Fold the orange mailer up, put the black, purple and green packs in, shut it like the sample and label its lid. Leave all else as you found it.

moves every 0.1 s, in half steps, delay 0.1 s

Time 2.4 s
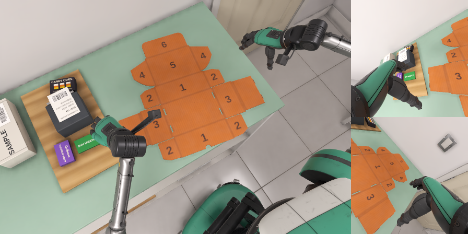C570 R573690377500600500427501568096t515488623i521606624m504606625r487607622l472604602e665645319 L461690307500600501573500432096t515512623i521394624m504394625r487393622l472396602e471683215

hold
B498498498
B492492494
B484484487
B476476481
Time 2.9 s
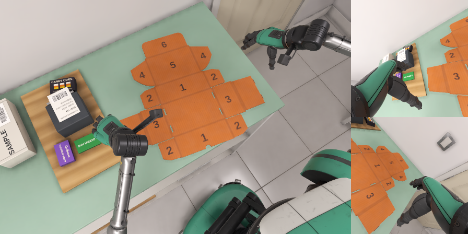C570 R578690377501600500428501569096t515488623i521606624m504606625r487607622l472604602e671645318 L465691309501600501572500430096t515512623i521394624m504394625r487393622l472396602e475683217

B470471477
B467468474
B466467473
B468469474
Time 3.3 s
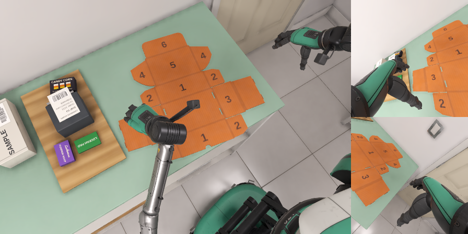C570 R610690378500600500433500574096t515488623i521606624m504606625r487607622l472604602e696645312 L492690318500600501567500425096t515512623i521394624m504394625r487393622l472396602e493683225

B471472478
B477478482
B484484487
L494502500 B492493493
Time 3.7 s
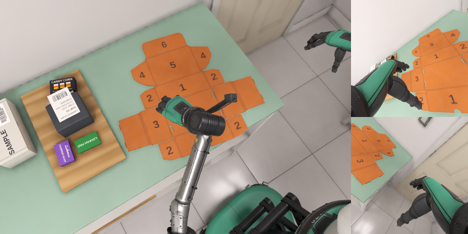C570 R632690376500600500437500578096t515488623i521606624m504606625r487607622l472604602e714645306 L512690323500600501562501422096t515512623i521394624m504394625r487393622l472396602e507683230

hold
hold
hold
hold
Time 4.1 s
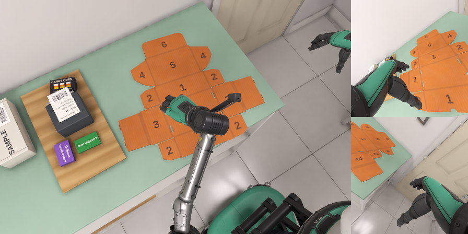C570 R632690376501600500437501578096t515488623i521606624m504606625r487607622l472604602e715645306 L511691323501600501562500422096t515512623i521394624m504394625r487393622l472396602e508683231

hold
Li500499500
Lt500505498i500493497m500497498r500499500
Lt500513493i500485492m500489494r500493496l500497498
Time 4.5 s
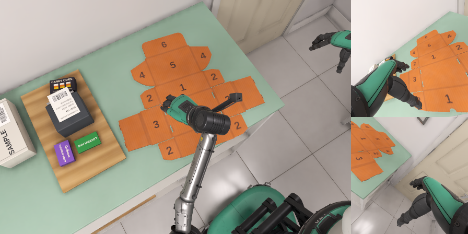C570 R633690376500600500437501578096t515488623i521606624m504606625r487607622l472604602e715645306 L512690323500600501562500422096t515513623i521394624m504393625r487393622l472396602e508683231

Lt501519488i500480487m500483489r500487492l499491494
Lt500519486i500481486m500483488r500484489l498483486
Lt499513489r500484488l498482483
Li500494493m500491493
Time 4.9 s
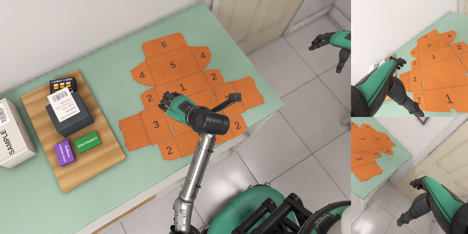C570 R633690376500600500437501578096t515488623i521606624m504606625r487607622l472604602e715645306 L512690323500600501562500422096t515534609i521373610m504375613r487376611l470381590e508683231

Lt500502497r500493494l499495494
Ll499498498
Ri500501500 Lr500498498
Rt500495498i500507497m500503498r500501499
Rt499487494i500515492m500511494r500507496l500503498
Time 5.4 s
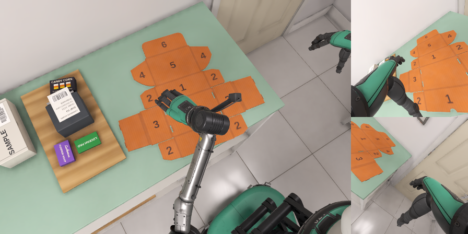C570 R632690376500600500437501578096t515488623i521606624m504606625r487607622l472604602e715645306 L512690323501600501562500422096t515536606i521371607m504369609r487369605l469375584e508683231

Rt498481488i500522485m500517489r500512493l499509493
Rt499481486i500521484m500517488r500519487l498517486
Ri500512489m500511491l498518483 Ll500499499
Rt502494494m500509493
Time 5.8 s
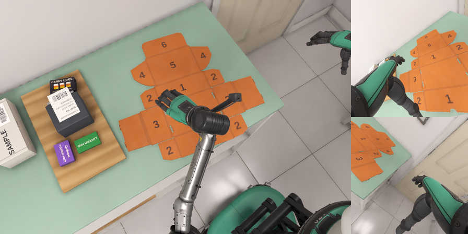C570 R632690376500600500437501578096t514468611i521628610m504624614r487622612l471615594e715645306 L512690323501600501562500422096t515536606i521371607m504369609r487369604l469376584e508683231

Rt501498497r500506494l499506493
Ri500500499r500504496l499503496
R498500500t500499499m500501499
R488504499502496502500
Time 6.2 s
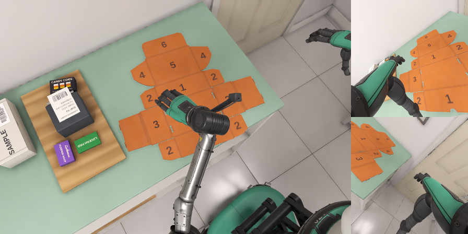C570 R632690376500600500437501578096t515464606i521630607m504631609r487630604l470623586e715645306 L512690323501600501562500422096t515536606i521371607m504369609r487369604l469375583e508683231

R470512498503488508500
R444522494509478515500e500548524
R417526487512470521500e495570536
R393526478516462527500e487584543
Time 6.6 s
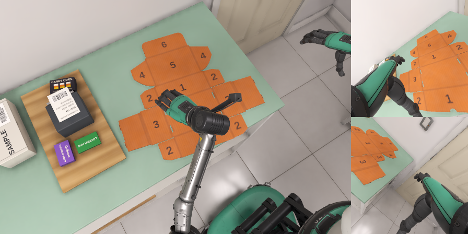C570 R624694375493600503429493570096t515464606i521630607m504630608r487630604l470623586e715654311 L512690323500600501562500422096t515536606i521371607m504369609r487369604l469375583e508683231

R376518466519458534500
R365506453521458538500
R368496442521460538500
R379484436521462538500e459578533
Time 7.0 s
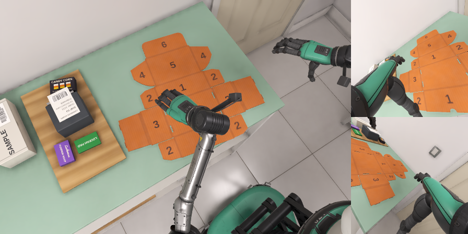C570 R597697368468594511417467545096t515464606i521630607m504630608r487630604l470623586e708673320 L512690323500600501562500422096t515536606i521371607m504369609r487369604l469375583e508683231

R398476440519468534500
R424474448516476527500
R453482464511486519500
R477492482
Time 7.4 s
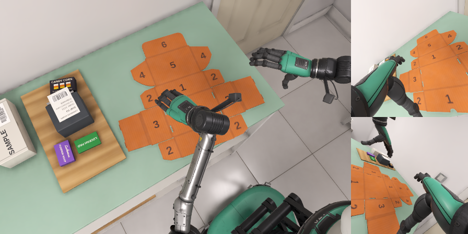C570 R577692357447584514419445522096t515464606i521630607m504630608r487630604l470623586e701683324 L512690323500600501562500422096t515536606i521371607m504369609r487369604l469375583e508683231

R494498496500498504500
hold
R502500500500500500500
Rt500501501i500499501m500498501r500499501l501498502 Lt500499501i500501501m500502501r500501501l501501502
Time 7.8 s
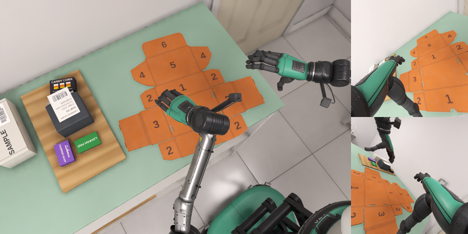C570 R575691356444582514421443520096t515464606i521630607m504630608r487630604l470623586e701684324 L512690323500600501562500422096t515536606i521371607m504369609r487369604l469375583e508683231

R495506508502504502500t500506506i500493506m500493506r500494506l502493507 L483504491506510502500t500494507i500506506m500508506r500507506l502506507
R488518521502510504500t500512510i500488510m500488510r500488510l502489511 L461512481514524503500t500488510i500512510m500513510r500512510l502510511
R484528531502514506500t500512509i500488510m500488510r500489509l501488510 L444516474518532503500i500512510m500512510r500512510l502510510
R481528533504514506500t500510506i500488509m500487509r500488509l500489508 L440518471520534504500t500491506i500514509m500512508r500512509l501511509
